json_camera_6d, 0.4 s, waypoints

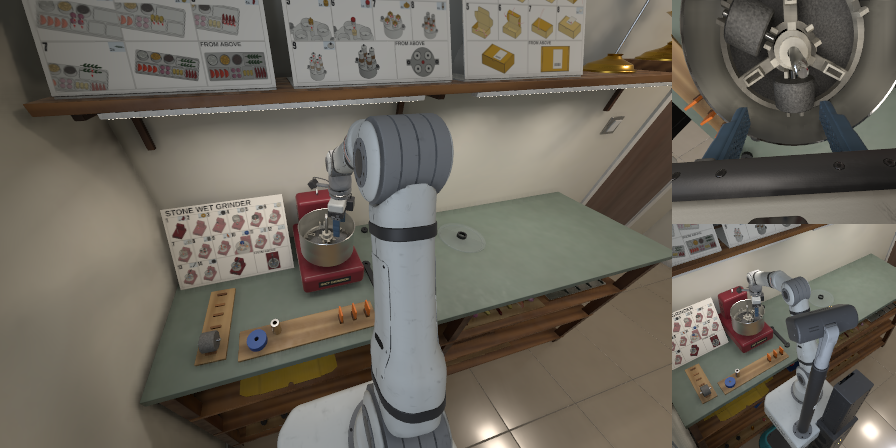R 12 6 771, 0 77 63, 24 -62 75, 69. Base. Camera 731, 0 -78 -63
{"arm": {"position": [0.012, 0.006, 0.771], "rotation": [-0.970, -0.151, 0.188, 0.241, -0.616, 0.750], "gripper": 0.069}, "base": [0.000, 0.000, 0.000]}

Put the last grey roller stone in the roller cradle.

{"arm": {"position": [-0.052, 0.045, 0.695], "rotation": [-0.988, -0.094, 0.122, 0.154, -0.623, 0.767], "gripper": 0.069}, "base": [0.000, 0.000, 0.000]}
